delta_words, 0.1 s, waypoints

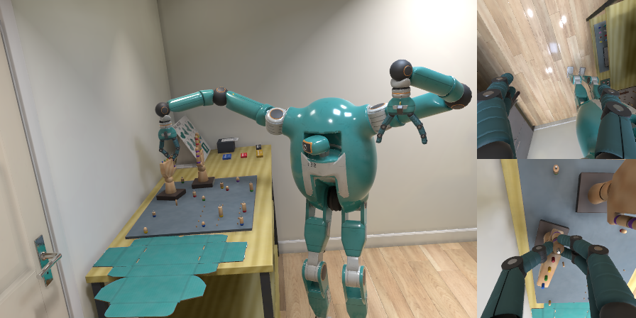R -389 507 2078, 3 100 2, 100 -3 0, 6, tips 0 -12 145, 12 9 146, -12 12 146. L 526 383 1470, 0 100 0, -90 0 43, 126, tips 0 75 145, 12 -74 147, -12 -74 147. Base. Camera 1560, -3 26 97, 99 11 0

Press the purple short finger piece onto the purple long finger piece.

R left 1 down 8 tipaway 0 close 6t500527484i500477488m500478489 L left 1 tipaway 0 B500500500
